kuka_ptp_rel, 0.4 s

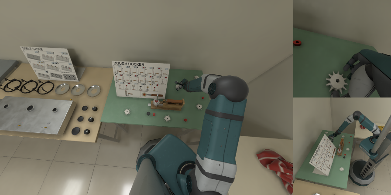R joints -39 52 98 -10 30, 539 423 17, -9 31 -95, 96 27 0, 36, tips 15 12 112, 15 82 113, 6 44 74. Torso joints 691. Base. Head 50 62. Camera -18 223 763, 30 36 -88, 76 -65 0

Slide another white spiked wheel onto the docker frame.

PTP_REL {A1 -0.37, A2 2.28, A3 -1.89, A4 -0.19, A5 0.09}
GRIP(36.2)
